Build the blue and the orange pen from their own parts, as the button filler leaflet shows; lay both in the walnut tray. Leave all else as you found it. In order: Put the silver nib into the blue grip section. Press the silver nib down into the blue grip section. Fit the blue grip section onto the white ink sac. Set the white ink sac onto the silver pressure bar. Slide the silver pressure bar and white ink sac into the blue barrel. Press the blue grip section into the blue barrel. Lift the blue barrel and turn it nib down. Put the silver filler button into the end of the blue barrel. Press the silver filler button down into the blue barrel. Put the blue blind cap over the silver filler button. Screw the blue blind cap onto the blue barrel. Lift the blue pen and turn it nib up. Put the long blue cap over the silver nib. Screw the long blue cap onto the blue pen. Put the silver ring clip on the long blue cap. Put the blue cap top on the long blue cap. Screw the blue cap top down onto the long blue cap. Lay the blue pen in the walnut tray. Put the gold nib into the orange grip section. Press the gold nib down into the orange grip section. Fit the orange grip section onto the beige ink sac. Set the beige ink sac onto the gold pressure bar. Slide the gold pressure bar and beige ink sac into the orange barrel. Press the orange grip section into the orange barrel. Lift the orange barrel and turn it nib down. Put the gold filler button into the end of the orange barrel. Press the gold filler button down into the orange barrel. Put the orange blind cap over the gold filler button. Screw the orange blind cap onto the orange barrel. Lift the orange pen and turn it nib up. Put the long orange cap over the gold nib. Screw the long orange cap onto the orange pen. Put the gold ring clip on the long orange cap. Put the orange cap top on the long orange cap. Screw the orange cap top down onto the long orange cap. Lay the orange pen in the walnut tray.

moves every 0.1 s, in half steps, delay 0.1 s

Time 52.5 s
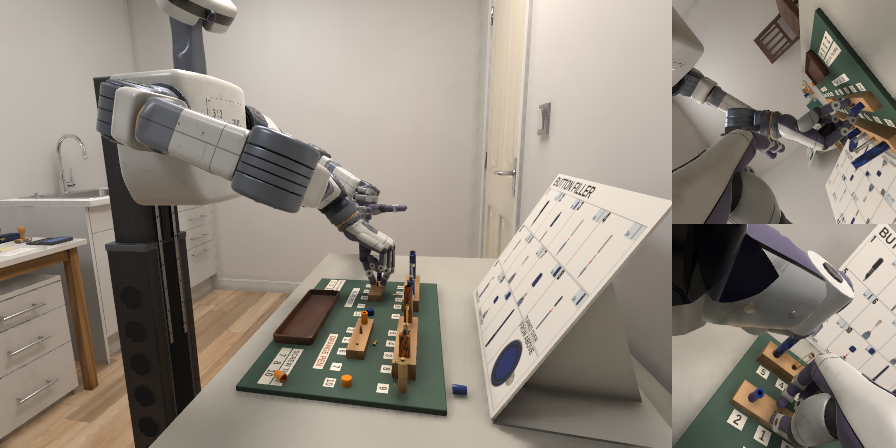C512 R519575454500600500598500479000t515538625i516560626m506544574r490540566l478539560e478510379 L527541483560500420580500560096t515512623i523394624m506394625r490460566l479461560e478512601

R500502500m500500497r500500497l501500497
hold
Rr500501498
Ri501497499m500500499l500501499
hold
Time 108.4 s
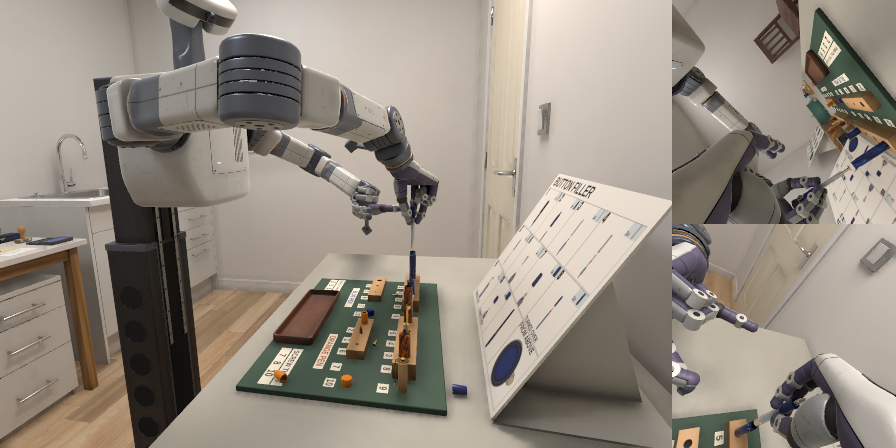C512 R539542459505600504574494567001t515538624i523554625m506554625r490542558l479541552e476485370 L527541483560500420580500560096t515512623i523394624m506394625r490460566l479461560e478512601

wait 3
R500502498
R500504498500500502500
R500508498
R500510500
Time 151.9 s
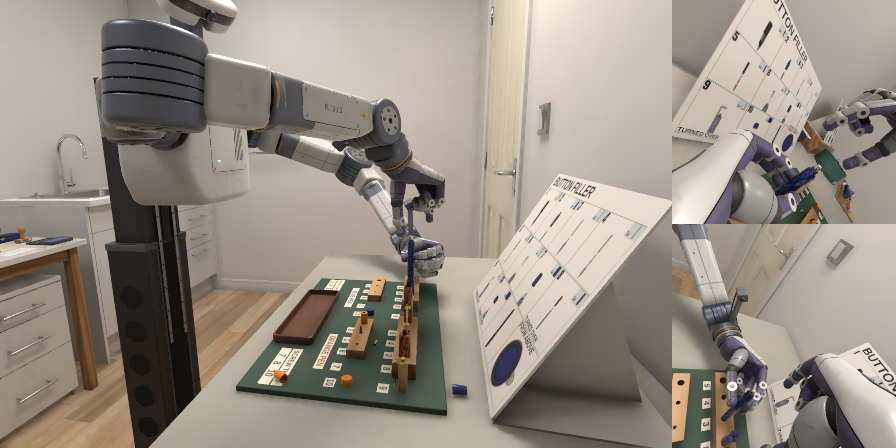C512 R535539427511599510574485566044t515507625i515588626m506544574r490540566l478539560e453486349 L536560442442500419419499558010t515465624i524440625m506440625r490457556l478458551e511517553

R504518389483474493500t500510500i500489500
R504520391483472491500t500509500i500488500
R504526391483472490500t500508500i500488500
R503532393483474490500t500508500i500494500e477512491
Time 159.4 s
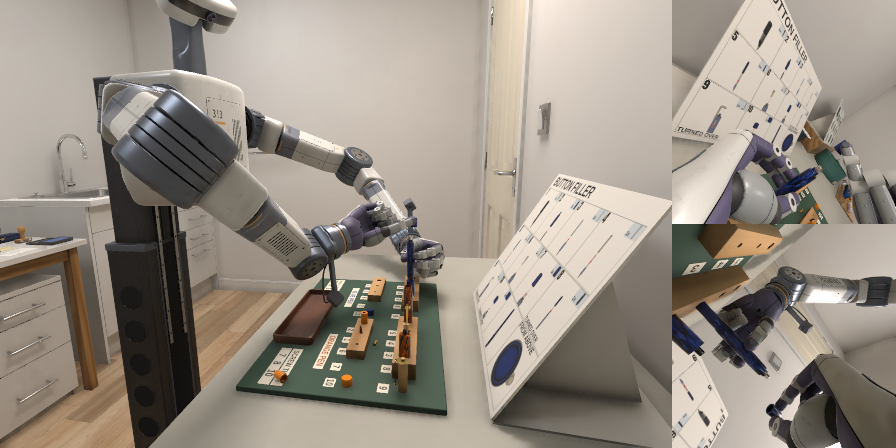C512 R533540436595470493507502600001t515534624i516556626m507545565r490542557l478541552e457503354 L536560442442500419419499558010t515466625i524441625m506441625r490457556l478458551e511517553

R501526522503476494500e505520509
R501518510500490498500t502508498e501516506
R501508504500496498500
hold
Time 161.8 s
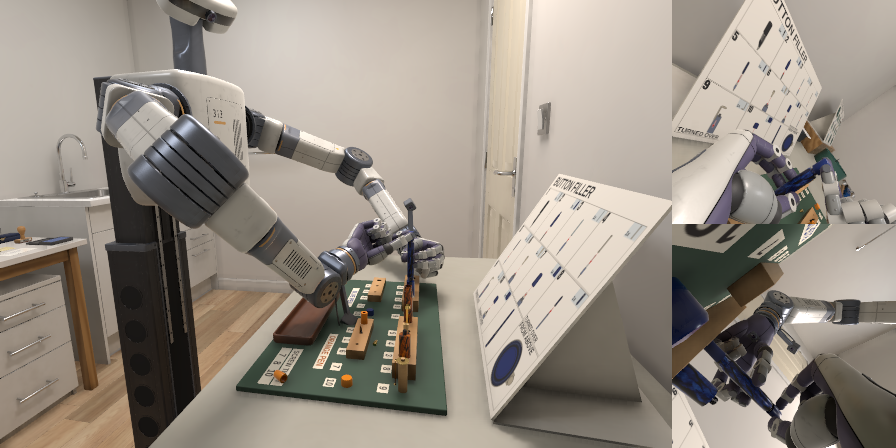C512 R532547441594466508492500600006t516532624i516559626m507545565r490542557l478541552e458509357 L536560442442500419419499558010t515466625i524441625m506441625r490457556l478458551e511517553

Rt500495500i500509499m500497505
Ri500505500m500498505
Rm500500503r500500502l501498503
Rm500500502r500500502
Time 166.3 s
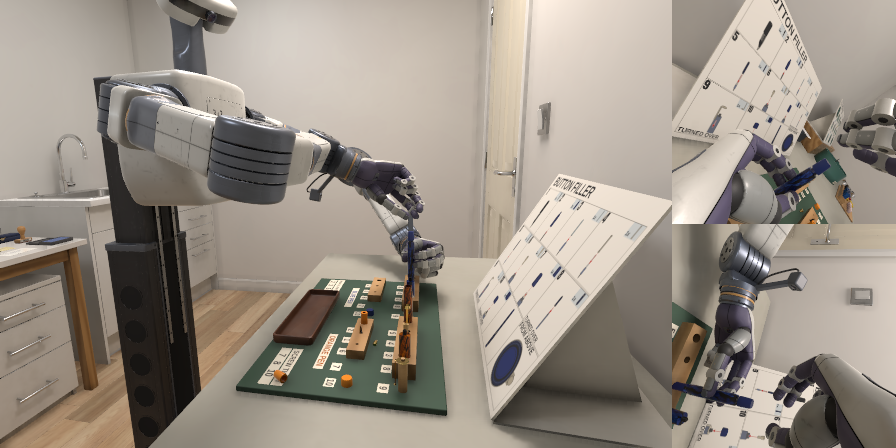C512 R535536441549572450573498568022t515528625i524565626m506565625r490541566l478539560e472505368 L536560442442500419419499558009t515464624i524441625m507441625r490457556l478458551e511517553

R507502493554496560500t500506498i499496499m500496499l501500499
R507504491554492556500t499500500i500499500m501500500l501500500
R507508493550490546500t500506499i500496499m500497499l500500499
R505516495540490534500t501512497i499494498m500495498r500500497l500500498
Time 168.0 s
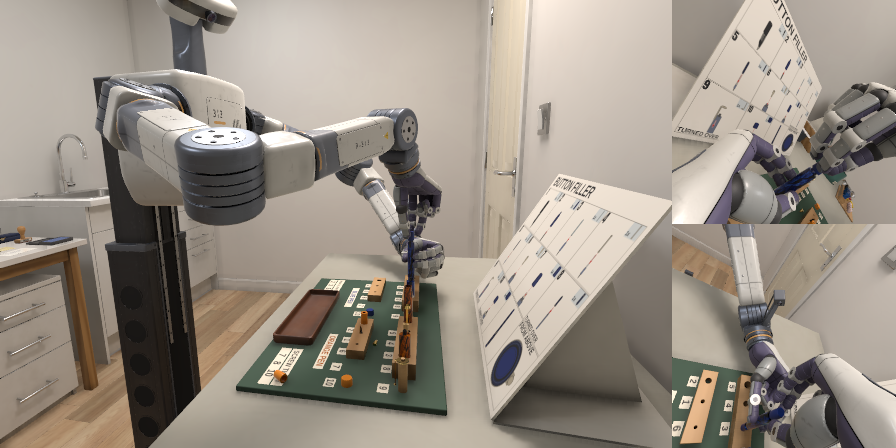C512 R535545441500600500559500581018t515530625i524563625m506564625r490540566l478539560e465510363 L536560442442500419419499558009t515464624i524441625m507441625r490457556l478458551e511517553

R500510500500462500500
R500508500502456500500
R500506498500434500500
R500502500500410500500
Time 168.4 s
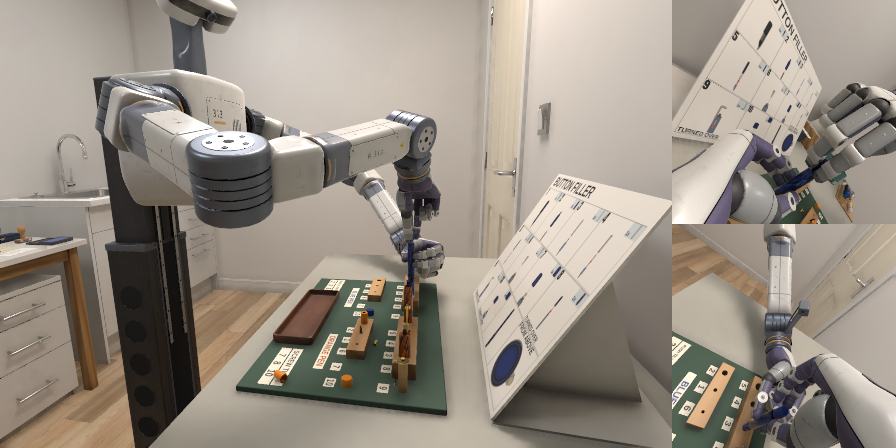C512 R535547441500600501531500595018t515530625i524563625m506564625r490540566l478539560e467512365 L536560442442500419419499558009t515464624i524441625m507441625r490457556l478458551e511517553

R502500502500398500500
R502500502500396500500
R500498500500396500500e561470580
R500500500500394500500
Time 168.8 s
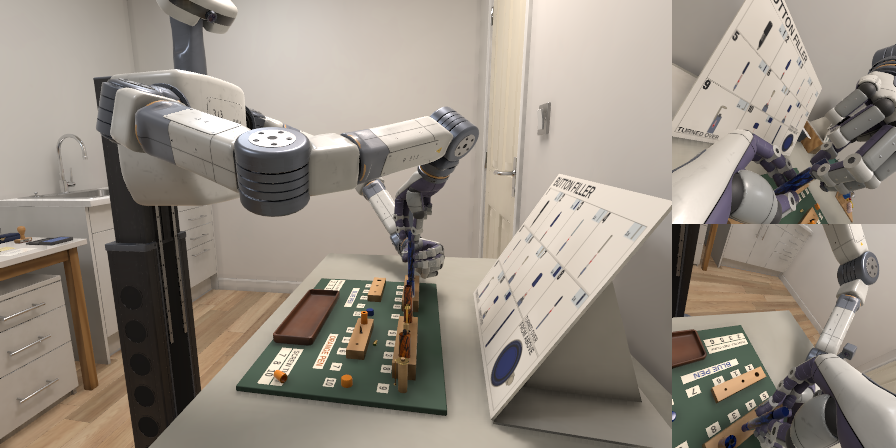C512 R535547441500600501459499591018t515530625i524563625m506564625r490540566l478539560e478510378 L536560442442500419419499558009t515464624i524441625m507441625r490457556l478458551e511517553

R500500500500394498500e553448580 Lt503479492i498511496m499511495
R500500500498402498500e545430569
R502498498498438500500
R500498498498476500500
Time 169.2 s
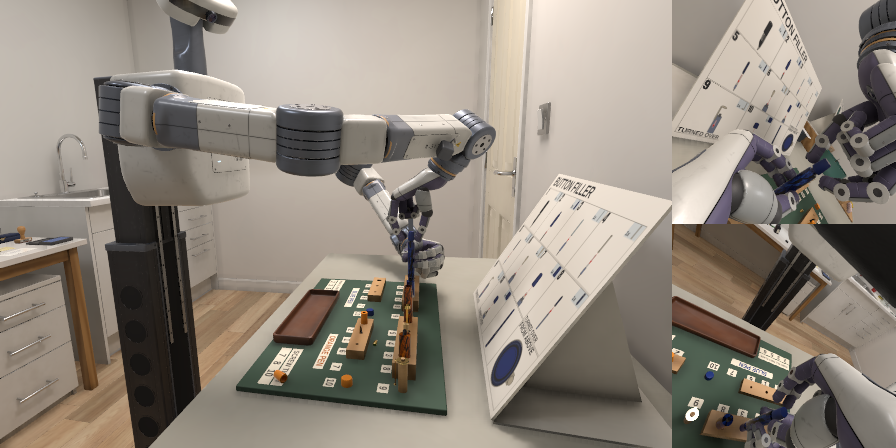C512 R535547441500600501410500543018t515530625i524563625m506564625r490540566l478539560e488500394 L536560442442500419419499558009t516465624i524441625m507441625r490457556l478458551e511517553

R500502498500496500500
R500500498t500506500i500496500m500496500
hold
Rt500506500i500495500m500495500
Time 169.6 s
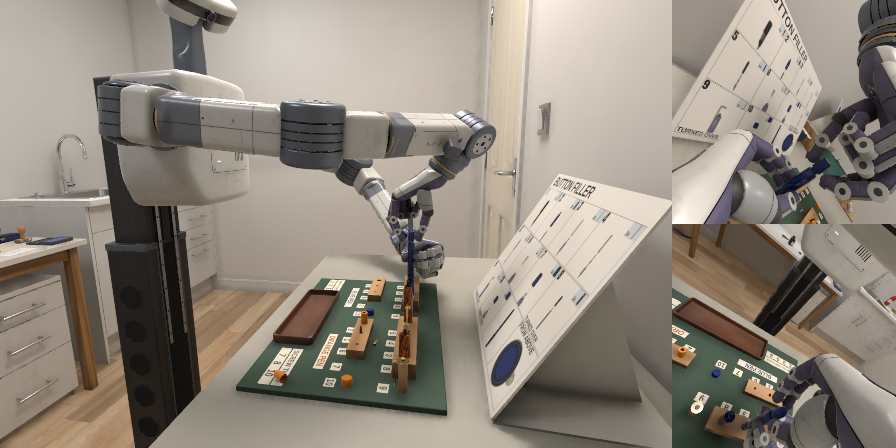C512 R535547441500600501408499538014t515532625i524561625m506562625r490540566l478539560e490498396 L536560442442500419419499558009t516465624i524441625m507441625r490457556l478458551e511517553

Rt500500499i500495500m500495500
Ri500495500m500495500
Ri500495500m500495500
Ri500500499m500495500
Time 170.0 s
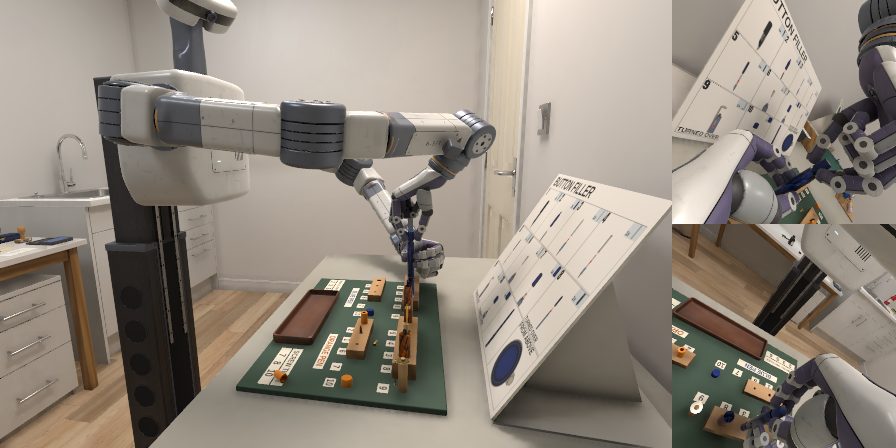C512 R535547441500600501408499538008t514533624i524556626m506556625r490540566l478539560e490498396 L536560442442500419419499558009t516465624i524441625m507441625r490457556l478458551e511517553

Ri500499500m500499500
Rt501506499i499498499m500499499r500500499l501500499
Rt501511498i499495499m499498498r500500497l501500497
R500500500500506500500t501507499i499497499m500499499e499492494
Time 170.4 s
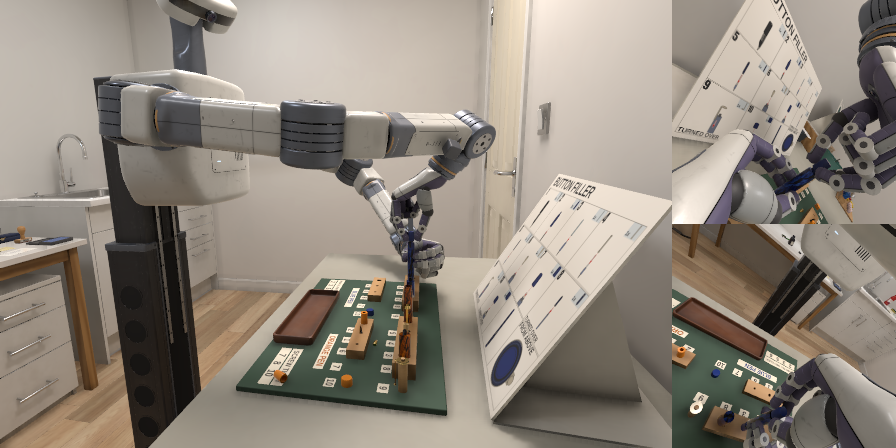C512 R535547441500600501408499538007t515533624i524555625m507554625r490540566l479539559e490498396 L536560442442500419419499558009t516465624i524441625m507441625r490457556l478458551e511517553

R500500500500542500500t501507498i499496499m500498499r500500497l501500497e489484462
R500500500500582500500m500497499r500500497l501501497
R498502498500604500500t501507497
R499502496500610500500t502508498i499495498m499496498r500500497l500500498
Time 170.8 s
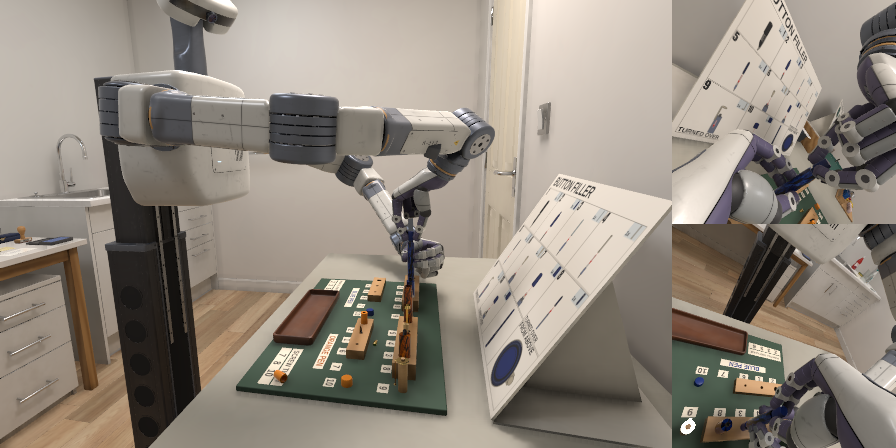C512 R535547441500600500429500571006t514534624i524554626m506554625r490540562l479540555e487497389 L536560442442500419419499558009t516465624i524441625m507441625r490457556l478458551e511517553

R500500498500608500500t502510497m499496498r500500497l500500498
R500500500502606500500l500500498e439500416
R500500500502604500500m500496498r500501498l500501498
R500500500502600498500r500501498
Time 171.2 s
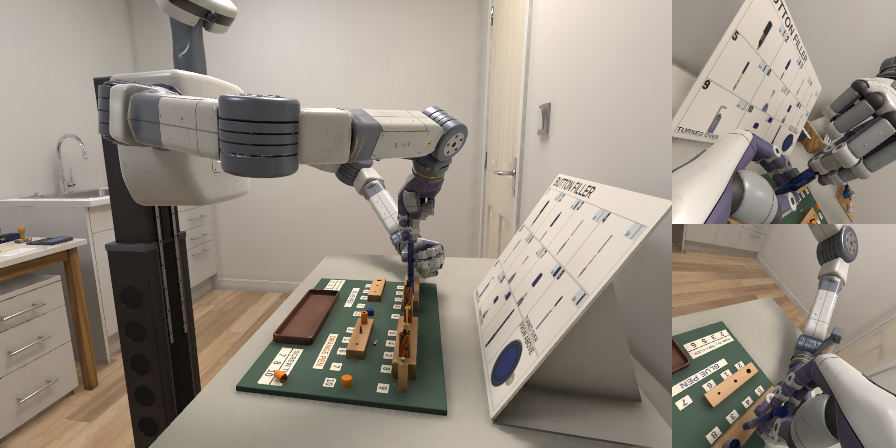C512 R535547441499600500499500600005t514534624i524554625m506554625r490540559l479540553e475499370 L536560442442500419419499558009t516465624i524441625m507441625r490457556l478458551e511517553

R500500500500590498500
R500498500500584500500
R500498502502578500500r500501499l500501499e488460484
R500500502502578498500
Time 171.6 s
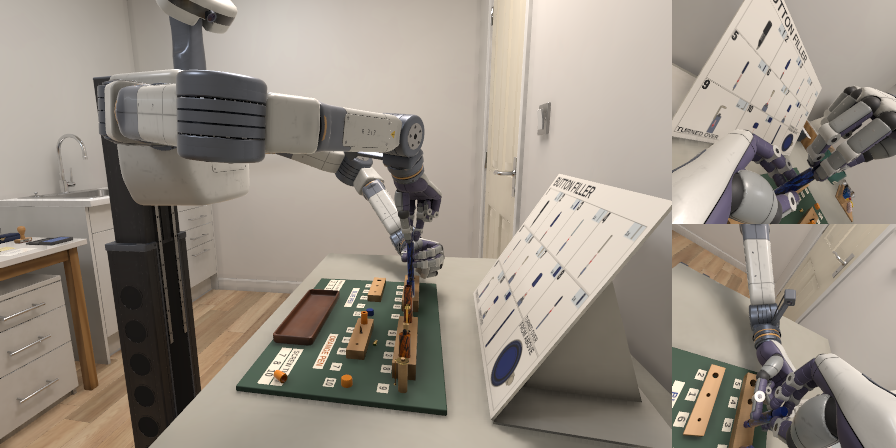C512 R535547441499600500559501580005t514534624i524554625m506554625r490541557l479541552e467495361 L536560442442500419419499558009t516465624i524441625m507441625r490457556l478458551e511517553

R498500500500578500500
R498500500500582502500t503510497i499495498r499501499
R502500502500592500500
R502500502500600500500e542506544
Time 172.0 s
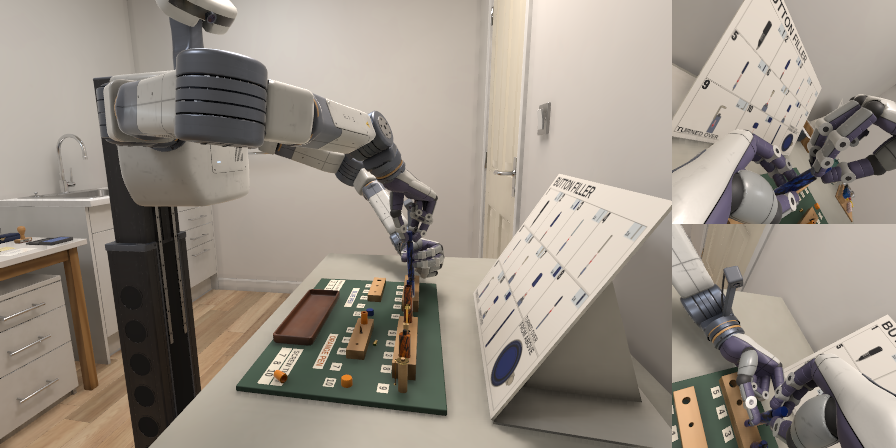C512 R535547441500600501597500526005t514535624i524554625m506554625r490542556l478542551e469491362 L536560442442500419419499558009t515465624i524442625m507441625r490457556l478458551e511517553

R502500502500604502500
R500500502498608502500e560508573
R500500502498610502500
R500498500498596502500t501506499i499497499m500497499
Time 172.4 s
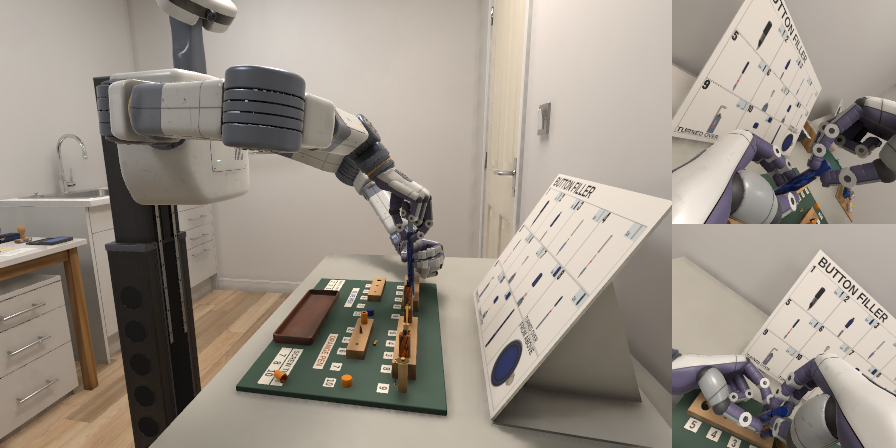C512 R535547441500600501592500461005t514535624i524554625m506554625r490542556l478542551e477492371 L536560442442500419419499558009t516465624i524442625m507441625r490457556l478458551e511517553

R498498502498556502500t500501500i500499500m500499500e529506549
R496500499498520502500t500498500i500501500m500502500
Rt500497500i500503500m500504500
Rt500495499i500505499m500505499
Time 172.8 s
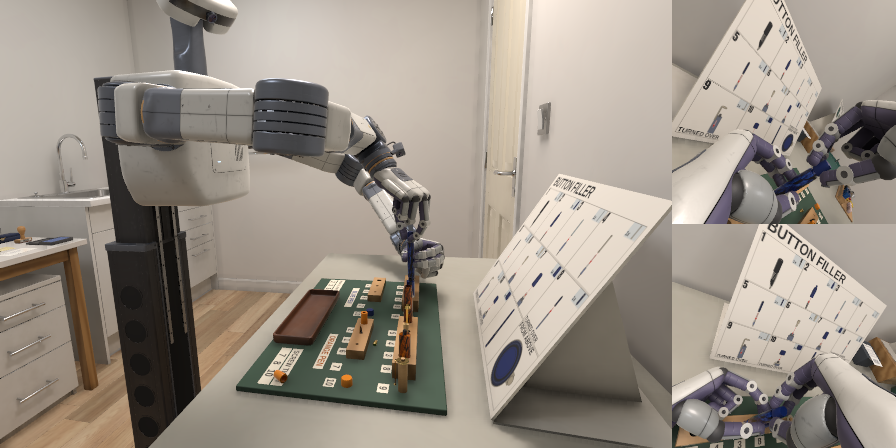C512 R535547441500600500573500432008t514533624i524555626m506556625r490542556l478542551e484494381 L536560442442500419419499558009t516465624i524442625m507441625r490457556l478458551e511517553

Rt500497500i500504500
Rt501500500
Ri500504500m500503500r500499502l500499502
R500500500500490500500m500503501r500499504l500499503
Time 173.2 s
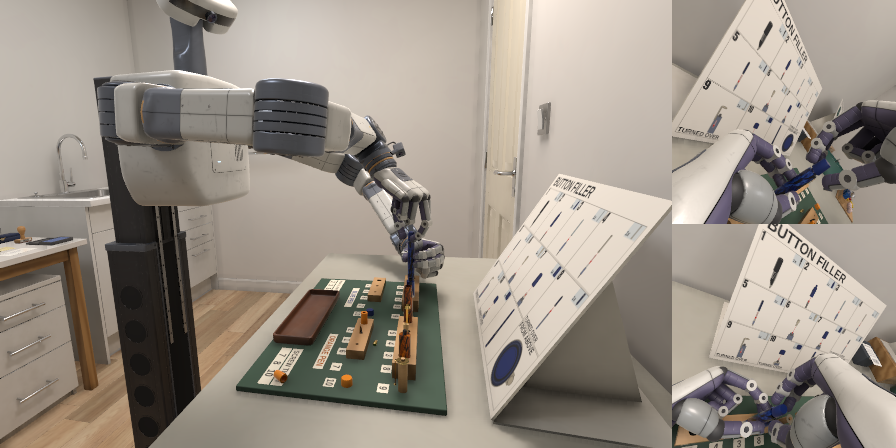C512 R535547441500600500573500432015t514530624i524560625m506560624r490542556l478542551e484494381 L536560442442500419419499558009t516465624i524441625m507441625r490457556l478458551e511517553

R500500500500456500500l501497504
R500500498500426500500t500499500r500499506l501499505
R500500498502412500500e455486435
R500500500502408500500r500499504l500500503
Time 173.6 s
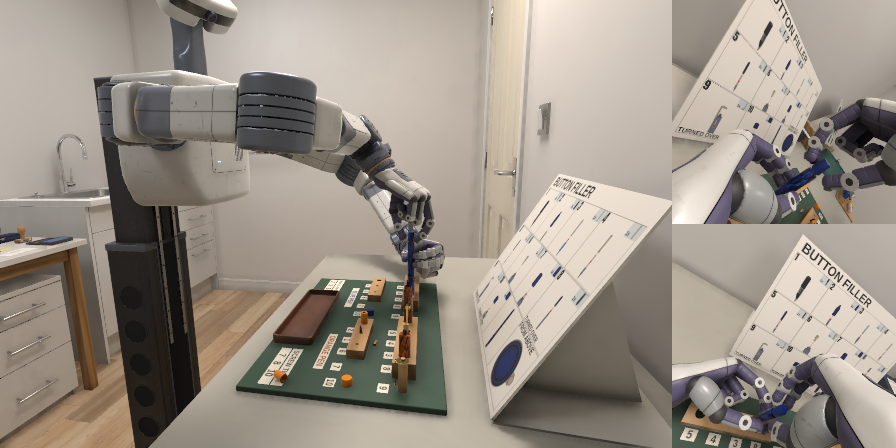C512 R535547441499600500592501462017t515531624i524563625m506563625r490540562l479539556e480493375 L536560442442500419419499558009t516465624i524441625m507441625r490457556l478458551e511517553

R500498500502408498500r500500502
R500500500500408498500r500500502l500500502e453488447
R500500500502412498500
R500498498502422500500
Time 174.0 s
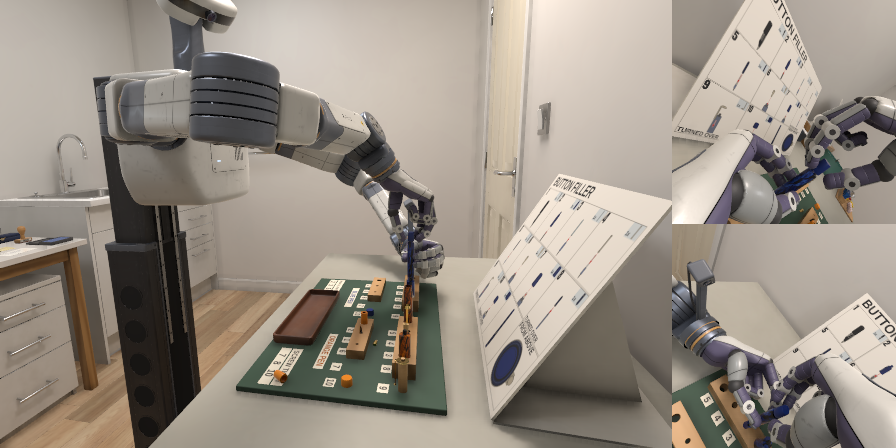C512 R534547441500600500596501527018t514530624i524563625m506563625r490540565l478539559e470491363 L536560442442500419419499558009t516465624i524441625m507441625r490457556l478458551e511517553

R502498498502452498500
hold
hold
R500500500500498502500
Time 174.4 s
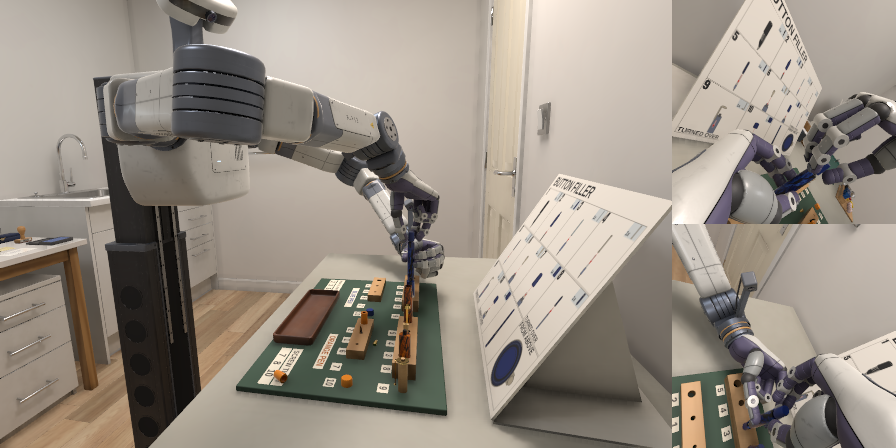C512 R535547441500600501584500554018t514530624i524563625m506563625r490540566l478539559e467490360 L536560442442500419419499558009t516465624i524441625m507441625r490457556l478458551e511517553

R502500498500486502500
R503498496500470502500
R502498498500450502500
R502498500502432500500
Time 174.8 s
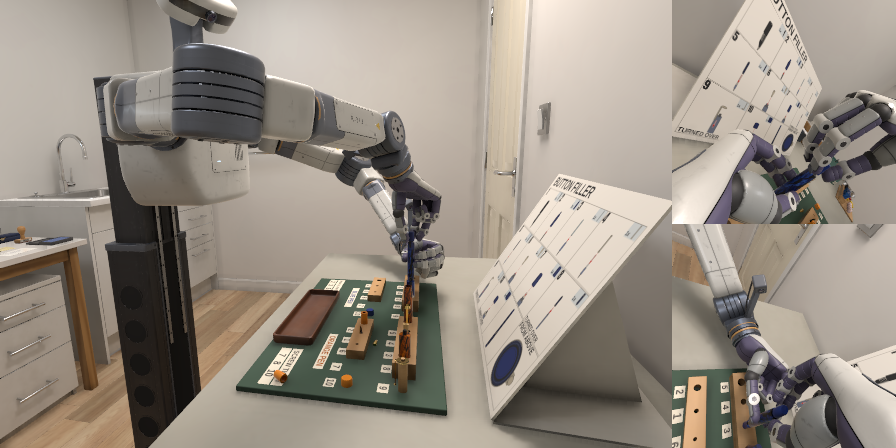C512 R535547440499600500575501566018t514530624i524563625m506563625r490540566l478539559e467490360 L536560442442500419419499558009t516465624i524441625m507441625r490457556l478458551e511517553

R502500500502422500500
R500502500502412500500
R500500500502404500500
R500500500502396500500
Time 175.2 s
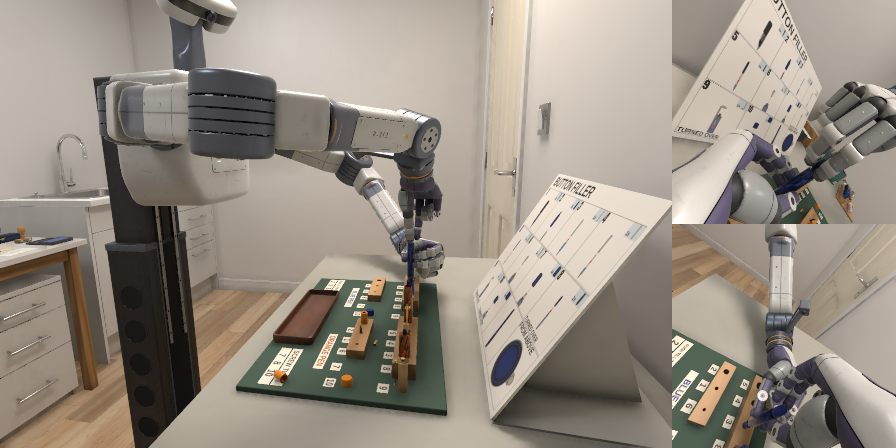C512 R535547440498600500518500598018t514530624i524563625m506563625r490540566l478539559e472496365 L536560442442500419419499558009t516465624i524441625m507441625r490457556l478458551e511517553

R500500502502390498500
R500500502502388498500
R500500502500386500500e562488600
R500500500500388500500
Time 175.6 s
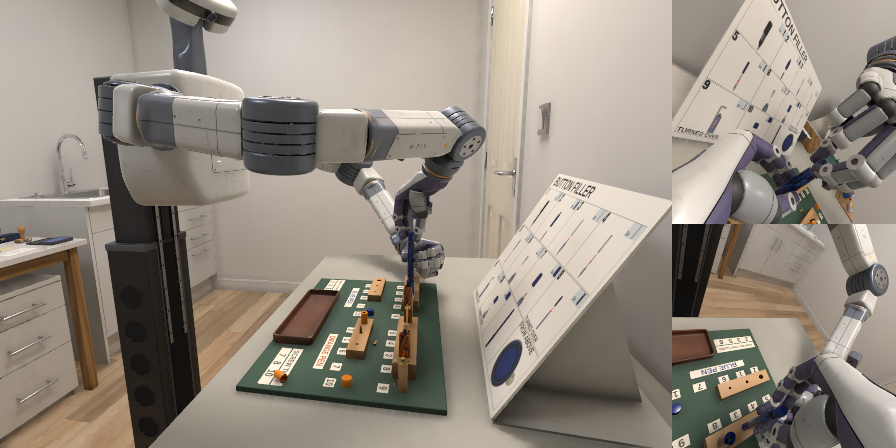C512 R535547440498600501450498586018t514530624i524563625m506563625r490540566l478539559e481499377 L536560442442500419419499558009t516465624i524441625m507441625r490457556l478458551e511517553

R500500500500390500500
R500500500500424500500
R500498500498466500500
R501500496
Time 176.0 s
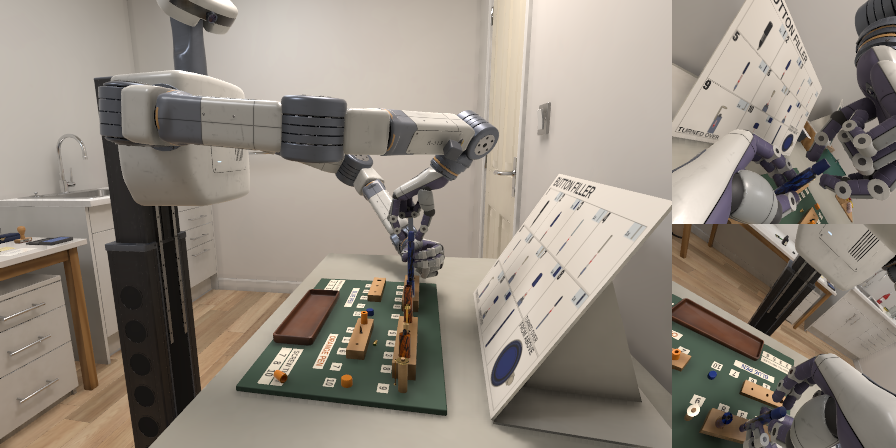C512 R535547441498600501408497539018t514530624i524563625m506563625r490540566l478539559e490496396 L536560442442500419419499558009t516465624i524441625m507441625r490457556l478458551e511517553

Rt501502501i499498501m500496500
Rt501504501i499496501m500495500
Ri500495500m500495500
Rt500506500i500493500m500495500
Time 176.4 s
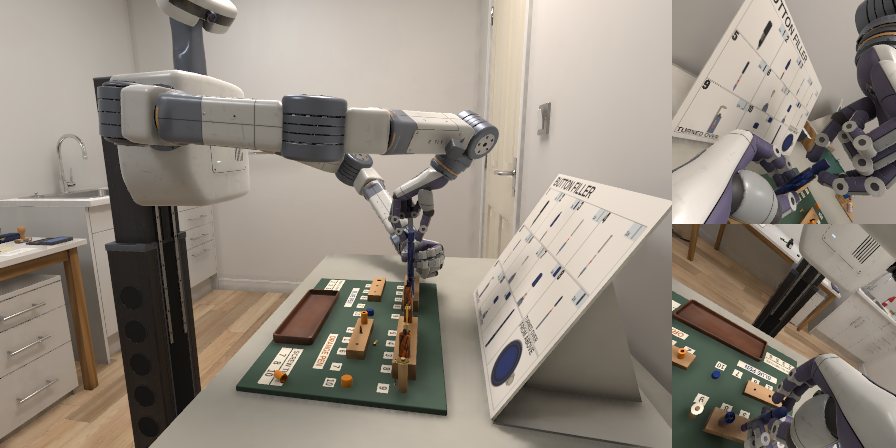C512 R535547441498600501408498538012t515533625i524560626m506559626r490540566l478539559e490496397 L536560442442500419419499558009t516465624i524441625m507441625r490457556l478458551e511517553

Rt500506500i500493500m500495500
Rt500501500i500494500m500497500
Rt500504499i499498499m500498499
Rt500509497i499497498m500496498r500500499l501500499
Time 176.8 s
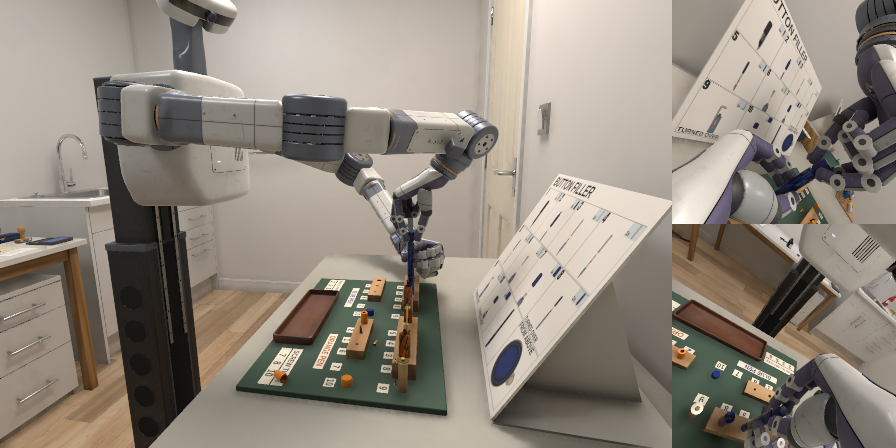C512 R535547441498600500408498539006t515534625i524554626m506556626r490540566l478539559e490496397 L536560442442500419419499558009t516465624i524441625m507441625r490457556l478458551e511517553

Rt501515495i499496498m500495497r500500497l501500497
Rt501511497i499497499m500496498
R500500500500502500500t500509497r500500497
R500500500500534500500i499496498r500500497l501500498e490500470
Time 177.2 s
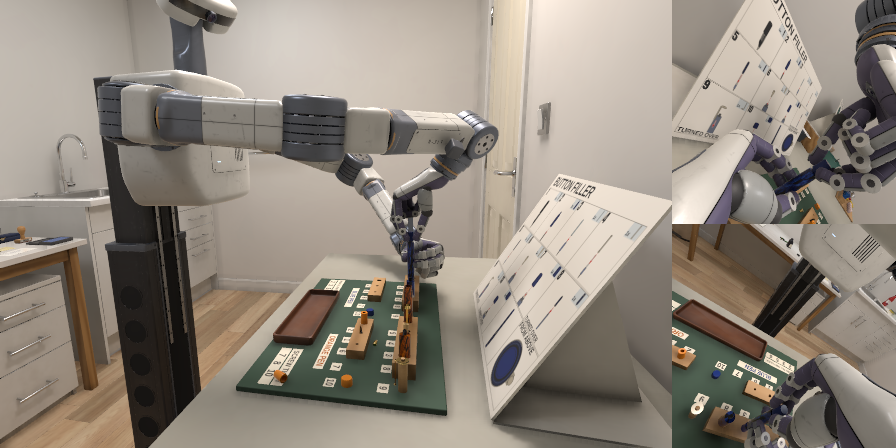C512 R535547441498600500408498539005t516536625i524555626m506556626r490540563l479539557e490496397 L536560442442500419419499558009t516465624i524441625m507441625r490457556l478458551e511517553

R500500500498576500500l501501498
R500500498498600500500t501509497m500495497r500500497l501501498
R498500498500606500500t502510497m499494497r500501497l500500498e450510402
R500500498500610500500t502512496i499496499m499493497l500500498
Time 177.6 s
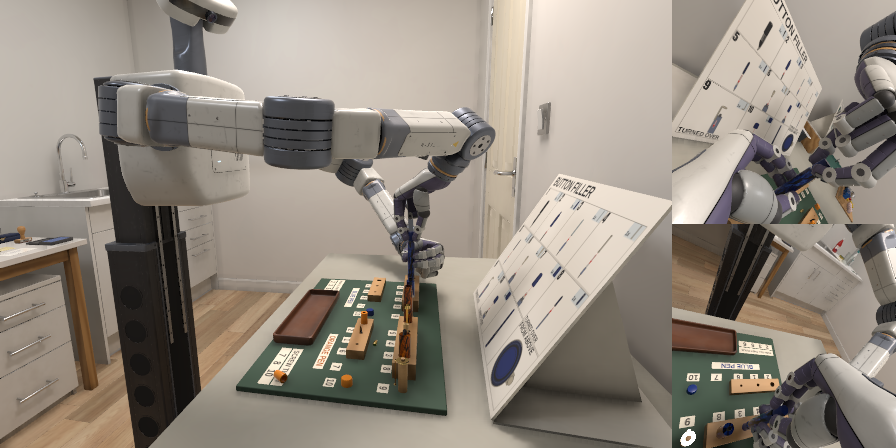C512 R535547441498600500440499580004t515536624i524554625m507557625r490540560l479540554e486498386 L536560442442500419419499558009t516465624i524441625m507441625r490457556l478458551e511517553

R500500500498610500500r500501498l500500498
R498498500498604500500r500501498l500501498e440492423
R498498500500600498500
R500500500500594498500i499495498r500501499l500501499e457468449
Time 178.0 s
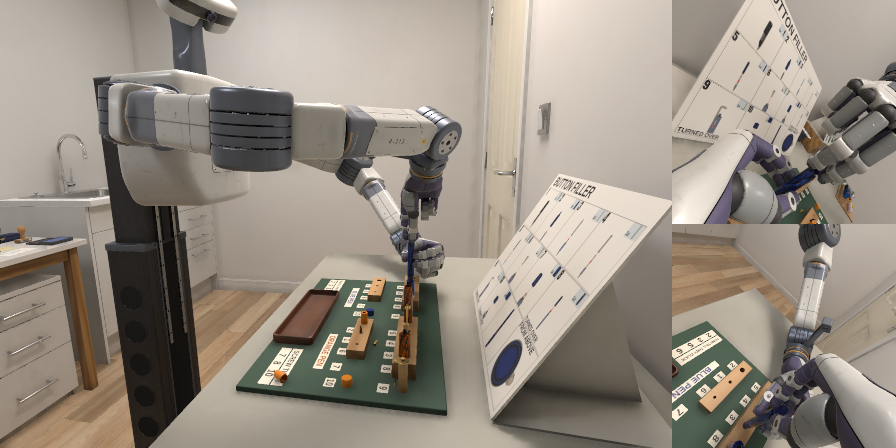C512 R535547440498600499523501597004t515537624i524554626m506556626r490541557l478541552e471496365 L536560442442500419419499558009t516465624i524441625m507441625r490457556l478458551e511517553

R500500502500586498500
R500498502500582500500
R500498500500578500500r499501499e493486493
R500498500500580500500
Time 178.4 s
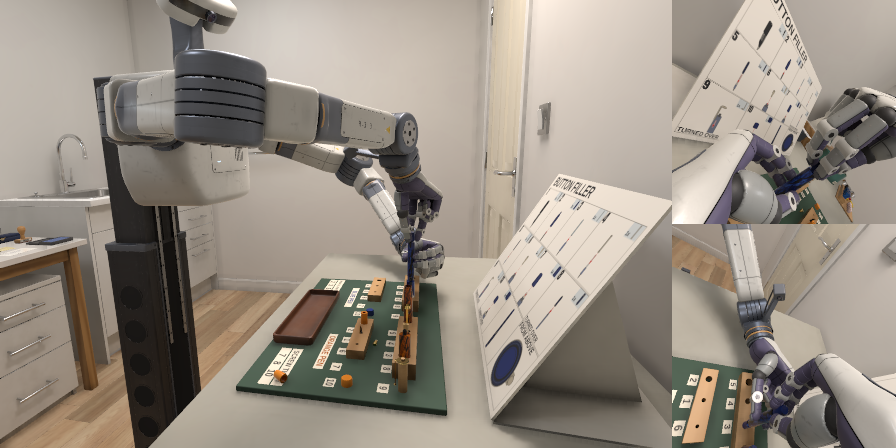C512 R535547441498600500569501573003t515537624i524554625m506556626r490542557l478541551e467491360 L536560442442500419419499558009t516465624i524441625m507441625r490457556l478458551e511517553

R500500500500582500500
R502500500498592500500
R502500500498600502500
R502500502498604500500e551506556
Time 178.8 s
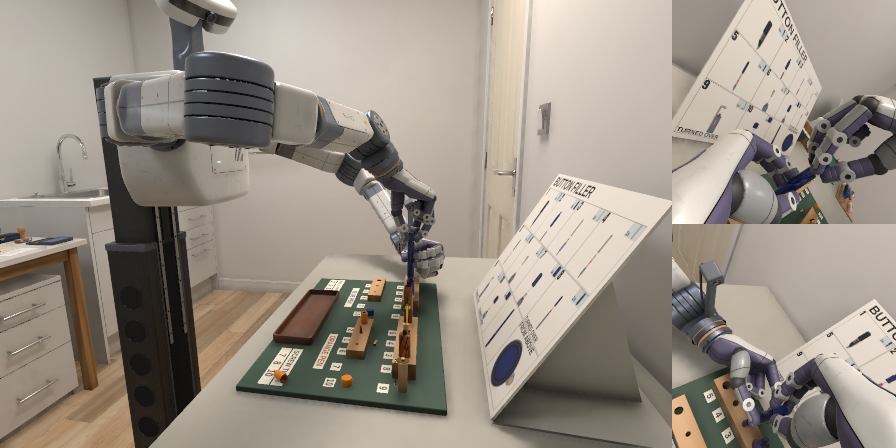C512 R535547440498600500598502518003t515537624i524554625m506556626r490543556l478541551e469491362 L536560442442500419419499558009t516465624i524441625m507441625r490457556l478458551e511517553

R502500500498606500500
R502500500498608502500e559510581
R500500500496598501500t501508498i499497499m500495498 Lt501479492i499510496m498511495
R500498502496560501500t500502499i500499499m500499499
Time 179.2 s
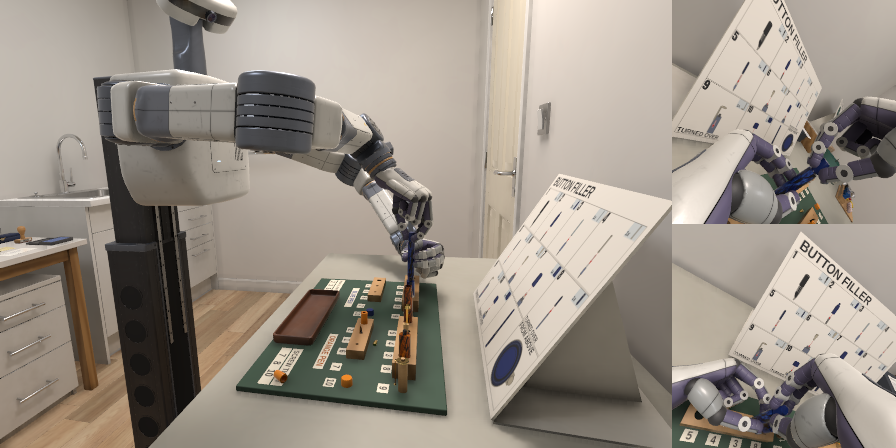C512 R535547440499600501584502446003t515537624i524554625m506556626r490543556l478541551e480493375 L536560442442500419419499558009t516465624i524441625m507441625r490457556l478458551e511517553

Rt500499500i500501500m500501500
R498500498500504502500t500497500i500503500m500503500 Lm500509496
Rt500495500i500507500m500505500r500500501
R500500500500500500500t500494500i500509500m500506500r500498503l500499504
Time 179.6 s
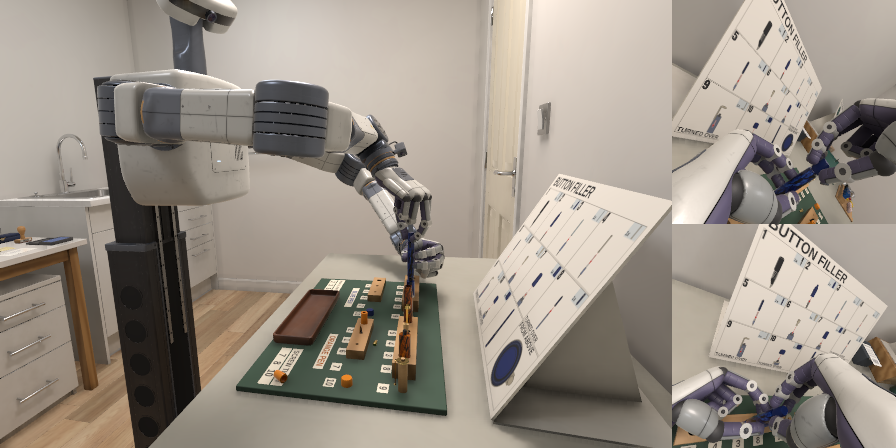C512 R535547440498600500573501432009t515534624i524556625m506559626r490543556l478541551e484494381 L536560442442500419419499558009t516465624i525441625m505441625r490457556l478458551e511517553

Rt500497500i499507500m500504500r500498506l500499503
Rr500499504l501498506
R500500500500492500500i499500500l501499504
R500500500500460500500r500500502l500500503e483486467
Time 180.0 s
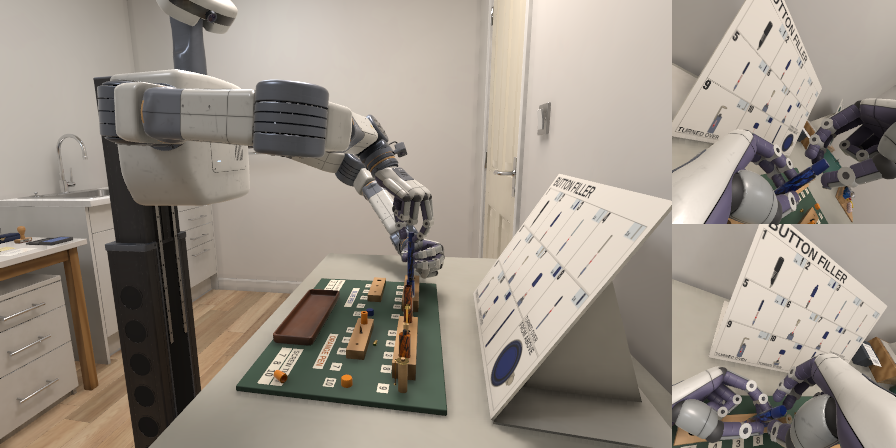C512 R535547441499600500574501433019t515530624i523564625m506563626r490541561l478539557e483494381 L536560442442500419419499558009t516465624i525441625m505441625r490457556l478458551e511517553

R500500498502428500500l500500502
R498500498502412500500r500500502
R500500498502408500500r500500502e451492434
R500500500502408500500r500500502l501500501
